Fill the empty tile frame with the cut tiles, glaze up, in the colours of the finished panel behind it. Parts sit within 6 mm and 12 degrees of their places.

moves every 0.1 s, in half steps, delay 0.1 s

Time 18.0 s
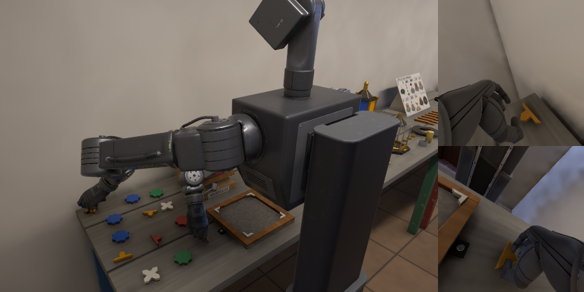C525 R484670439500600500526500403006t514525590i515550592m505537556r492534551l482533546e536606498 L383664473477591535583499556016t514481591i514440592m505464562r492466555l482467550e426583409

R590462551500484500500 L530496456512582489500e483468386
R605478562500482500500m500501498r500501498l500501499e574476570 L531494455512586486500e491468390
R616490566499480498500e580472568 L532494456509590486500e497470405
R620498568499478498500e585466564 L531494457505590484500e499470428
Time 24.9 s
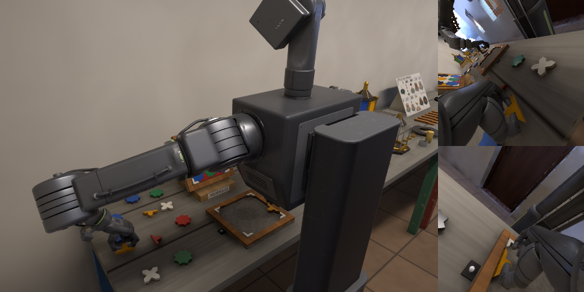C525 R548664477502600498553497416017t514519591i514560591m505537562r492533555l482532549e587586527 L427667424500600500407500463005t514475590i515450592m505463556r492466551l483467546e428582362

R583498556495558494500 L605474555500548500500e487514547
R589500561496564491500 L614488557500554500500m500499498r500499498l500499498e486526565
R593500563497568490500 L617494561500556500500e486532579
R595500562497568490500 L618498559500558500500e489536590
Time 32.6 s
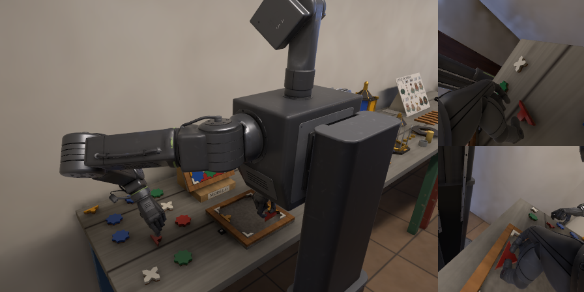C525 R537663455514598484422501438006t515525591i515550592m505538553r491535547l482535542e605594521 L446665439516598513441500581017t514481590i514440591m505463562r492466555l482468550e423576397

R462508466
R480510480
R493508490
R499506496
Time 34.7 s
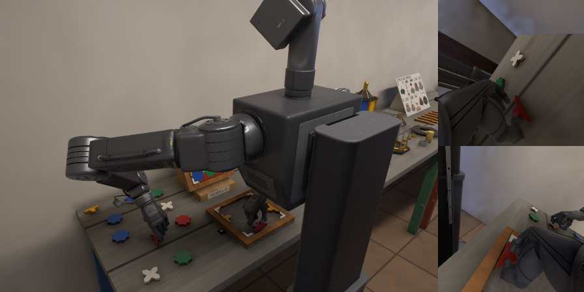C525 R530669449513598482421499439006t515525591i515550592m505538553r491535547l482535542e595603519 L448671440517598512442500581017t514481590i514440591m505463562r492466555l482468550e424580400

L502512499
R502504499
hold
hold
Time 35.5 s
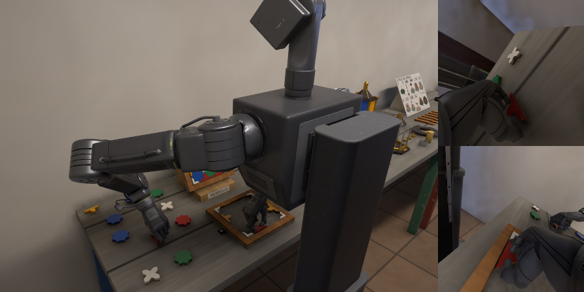C525 R530672449513598482421499439007t515525591i515550592m505538553r492536547l482535542e595604518 L448675440517598512442500581013t514479590i514442591m505463562r492466555l482468550e424582402

Rt500497500i500502500 Li500505500
Rt500497500i500502500 Lt500499500i500505500
Rt499495500i499507500m500500501r500500501l500500501 Lt500498500i500505500
Rt499490501i499512499m500499504r500500503l500499503 Lt500497500i500501500
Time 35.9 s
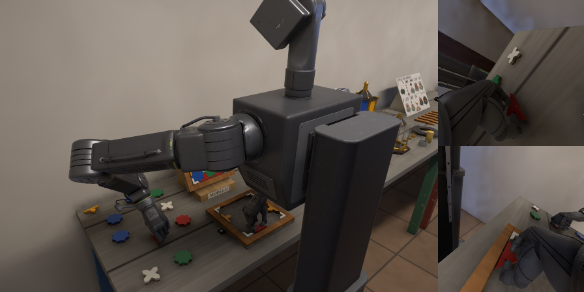C525 R530672449513598482421499439011t515522591i515552592m505538553r492535547l482535542e595604518 L448675440517598512442500581007t514476590i515448592m505463562r492466555l482468550e424582402

Rt499493500i499511499m500498506r500499503l500498505 Lt500499499i500502499
Ri499506500m500499506r500499506l500499503 Lt501497498i501504497m500500498r500500499l500499499
Rm500500505 Lt501495497i501507496m500500497r500500497l500500498
Rl501500501 Li501506497l501500498
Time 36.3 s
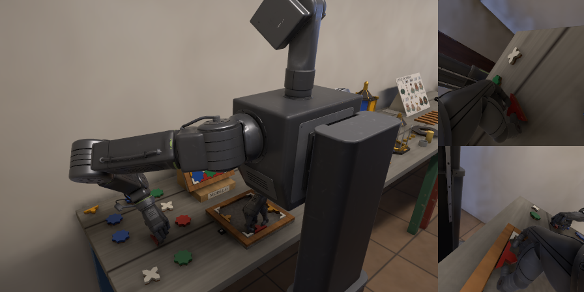C525 R530672449513598482421499439024t514514591i514564591m505536559r492534551l482533547e595604518 L448675440517598512442500581006t514475590i515449591m505463562r492466555l482467549e424582401

R502498499m500500502r500500502 L502496499t500494498i501507497m500500497l501500498
R502486499l500500501 L502484499r500500498l501500498
R503472500l500500501 L504472499500498500500m500500497r500500498l500500498
R507458512500504500500l500500501 L515458504500492500500r500500498l500500498e494474492
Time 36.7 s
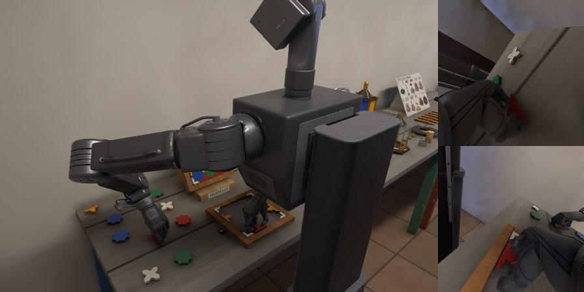C525 R530671449513598482421499439024t514514591i514564592m505536562r492533555l482533548e595604518 L448674440517598512442500581005t514475590i515449591m505463558r492466552l483467547e424582401

R514454529500510500500l500500501 L529452509501482502500
R524462557502518499500l500500501 L551448519502466503500m500500498r500500498l500499498
R532474581503524498500l500500501 L573450528505450504500
R540486602506530498500 L592462537508438507500
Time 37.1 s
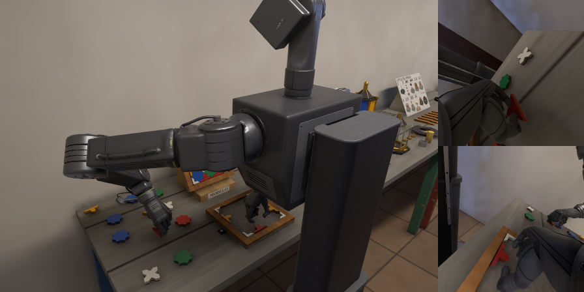C525 R532664454512598482418499443024t514514591i514564592m505536562r492533555l482533549e600599520 L452667442515598514434499575005t514475590i515449591m505463556r492467550l482467545e423577399

R544494614508534497500 L604478543509428508500m500499498r500499499l500499499e499494496
R547498622508536497500l501500501 L609490544506424508500e501494514
R548500626508536497500 L613496546505422506500
R546500627509536498500 L613496546504424505500
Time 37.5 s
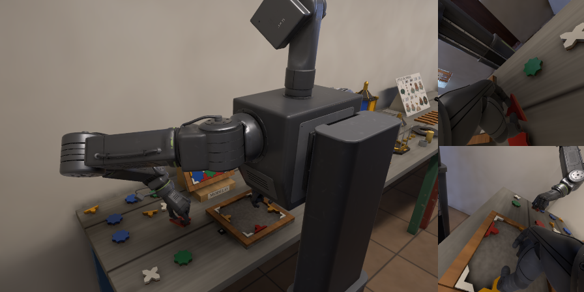C525 R539662472510598483409502459024t514514591i514564592m505536562r492533555l482533550e616588519 L467662449502598521411492545006t514475590i515449592m505463554r492466548l482466543e423576397

R546500627509536498500 L613498546503424500500r500499499e510518547
R547500624509536498500 L613498546504426495500e516536548
R547500624509538498500 L616498546503426490500e520560540
R547498624510538500500 L616498546505428486500
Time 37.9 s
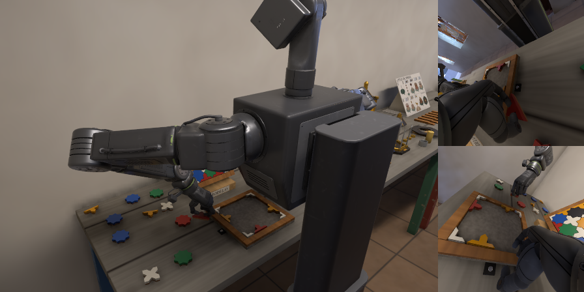C525 R547663494508599485402505479024t514514591i514564592m505536562r492533555l482533550e628579514 L485662457490597520401489503006t514475590i515449591m505462553r492465547l482465543e424577405

R547498624510538500500 L613498546507428485500
R547498624510536500500 L605500545508432487500
R547500624510536500500 L591500540507438490500
R548500626511536502500 L569502533507450492500
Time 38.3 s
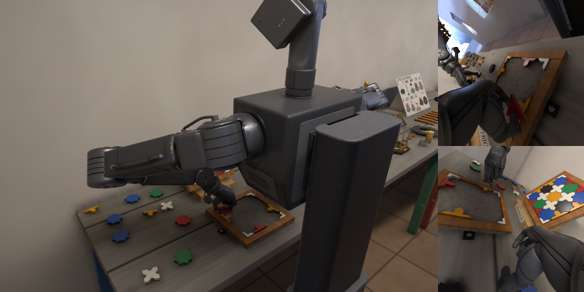C525 R554663515505599488400505502024t514514591i514564592m505536562r492533555l482533550e634575509 L504662464488598517407495463006t514475590i515449591m505462553r492465547l482465543e430594410

R548500626511536502500 L549504523506464495500
R547498624511536502500 L529508513505478496500
R544498621511536502500 L516510505503488498500
R543498612511534502500
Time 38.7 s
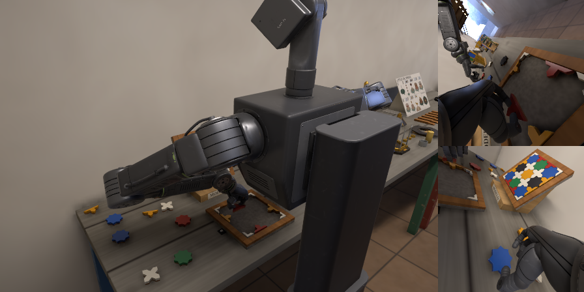C525 R563663540502600494403503525024t514514591i514564592m505536562r492533555l482533550e636573508 L514663469488598516419500441006t514475590i515449591m505462553r492465547l482465543e438608410

R538500599510530500500
R530502577508524501500
R520506555506516501500
R511508532
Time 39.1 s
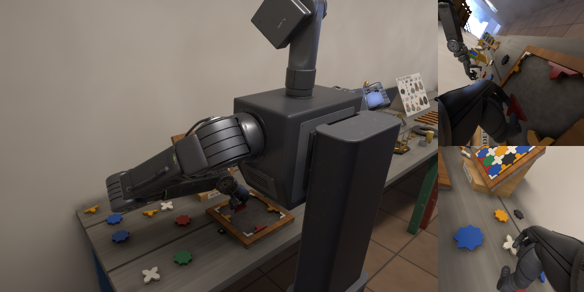C525 R569663555500600498408501540024t514514591i514564592m505536562r492533555l482533550e635574509 L515664470488598517420500440006t514475590i515449591m505462553r492465547l482465543e438609410

R506508515503504500500
R501506504
R500502500502502499500
hold
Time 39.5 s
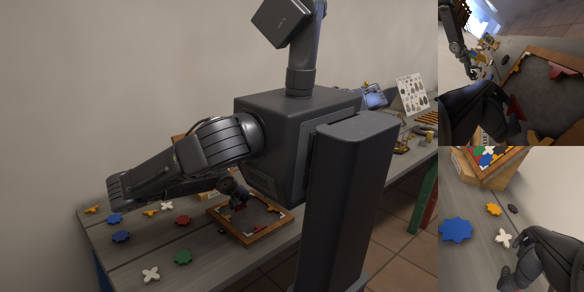C525 R571665560500600499410500544024t514514591i514564592m505536562r492533555l482533550e633575510 L515664470488598517420500440006t514475590i515449591m505462553r492465547l482465543e438609410

hold
hold
hold
hold
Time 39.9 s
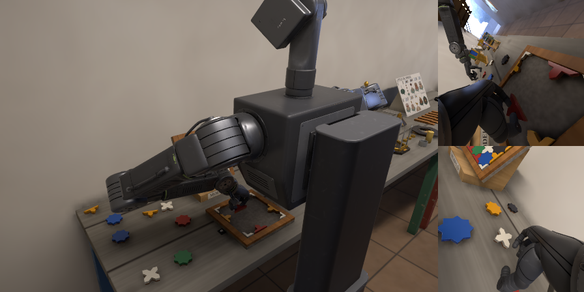C525 R571665560500600499410500544024t514514591i514564592m505536562r492533555l482533550e633575510 L515664470488598517420500440006t514475590i515449591m505462553r492465547l482465543e438609410

hold
R498496494 L498500497
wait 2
L499498496
R499498498
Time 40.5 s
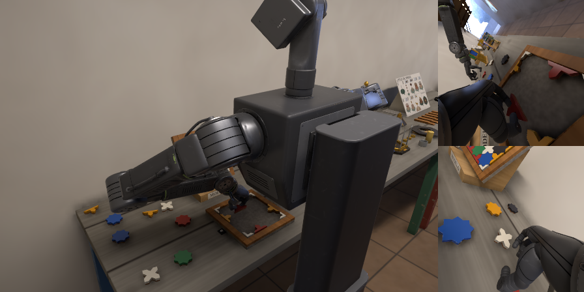C525 R570665559500600499410500544024t514514591i514564592m505536562r492533555l482533550e633575510 L514664469488598517420500440006t514475590i515449591m505462553r492465547l482465543e438608410

hold
hold
B496498500
B487491500
B474482500
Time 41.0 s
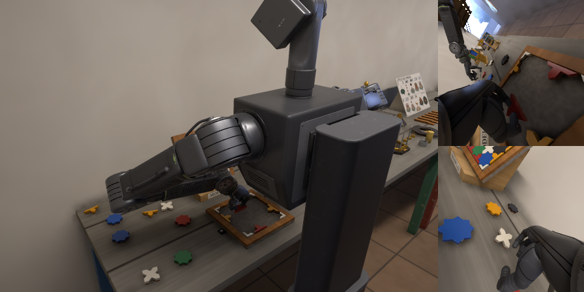C525 R572665559501600499410501544024t514514591i514564592m505536562r492533555l482533550e636575509 L516664469489598516420501440006t514475590i515449591m505462553r492465547l482465543e441608409

B463474500
B458471500
B459472500
B466477500
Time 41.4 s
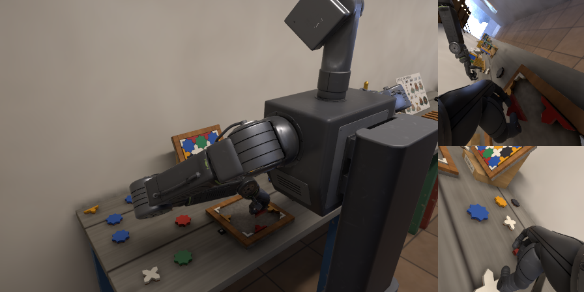C525 R591664552500600500410500544024t514514591i514564592m505536562r492533555l482533550e651575504 L535664462488598517420500440006t514475590i515449591m505462553r492465547l482465543e455609404

L490502503500500500500 B478485500
hold
hold
hold
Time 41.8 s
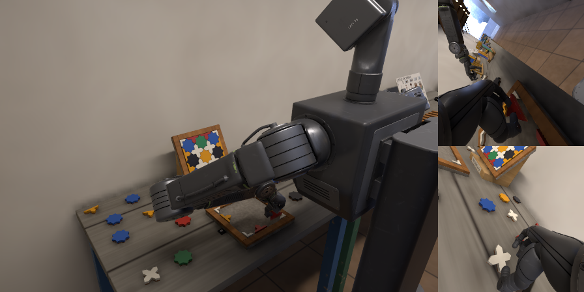C525 R599664550500600500410500544024t514514591i514564592m505536562r492533555l482533550e662575500 L543664460488598517420500440006t514475590i515449591m505462553r492465547l482465543e466608400

hold
hold
hold
hold
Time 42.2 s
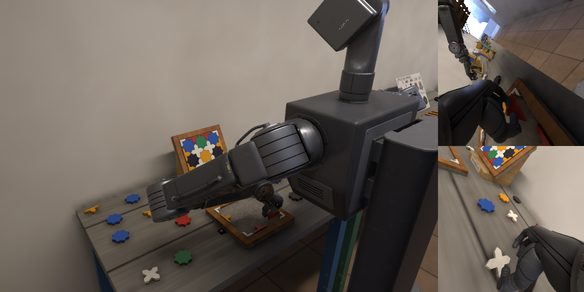C525 R599665550500600499410500544024t514514591i514564592m505536562r492533555l482533550e662575500 L543664460488598517420500440006t514475590i515449591m505462553r492465547l482465543e466609401

hold
R496502498 L496502498
R499518496 L500514497499498498500
R502534493 L505528496497498500500
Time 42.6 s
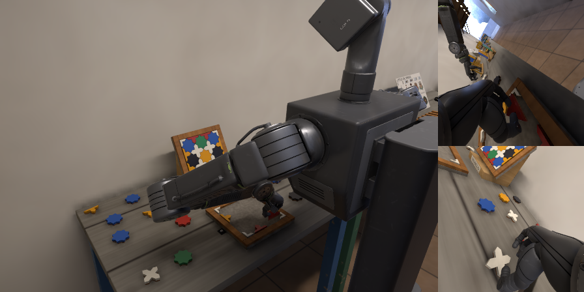C525 R599665550500600499410500544024t514514591i514564592m505536562r492533555l482533550e662575500 L543664460488598517420500440006t514475590i515449591m505462553r492465547l482465543e467608400

R502544493 L505534496497498500500
R499542496 L504534495
R499534498 L500528497
R499522498503500500500 L500520497
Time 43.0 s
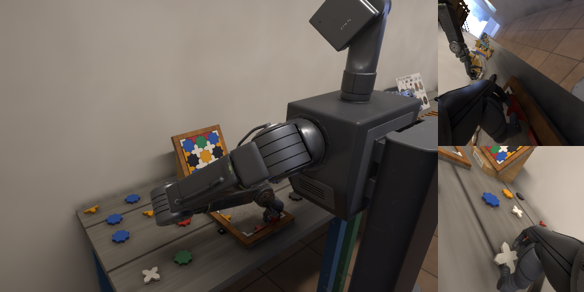C525 R599672549500600499410500544024t514514591i514564592m505536562r492533555l482533550e660578502 L544670460488598515420499439006t514475590i515449591m505462553r492465547l482465543e468611400

R500512497
hold
hold
hold
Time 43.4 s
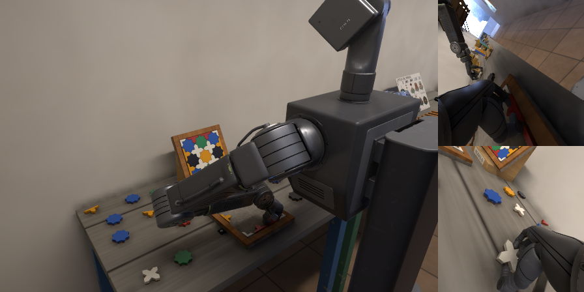C525 R599675549500600500410500544024t514514591i514564592m505536562r492533555l482533550e659580502 L543672460488598515420499439006t514475590i515449591m505462553r492465547l482465543e469612400

Rt500503500i500497500 Lt501495498i501505498r499499500
Rt500505500i500495500 Lt500498499i500502499r500499500
Ri500495500 Lt500501500i500499500r500501500
Ri501495500 Lt500502500r500501500
Ri501495500 Lt500503500i500498500
